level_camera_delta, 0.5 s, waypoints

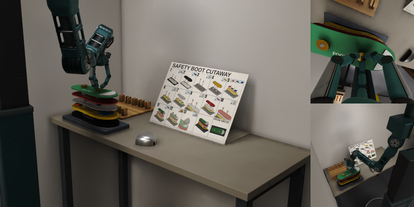R -250 416 1776, 1 100 0, 57 -1 -82, 14, tips 0 -15 153, 13 8 152, -13 8 151. Base. Camera 662, 0 27 96, 100 0 0

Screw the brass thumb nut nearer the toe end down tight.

R499508500501564501501t500500500i501500502m499501502
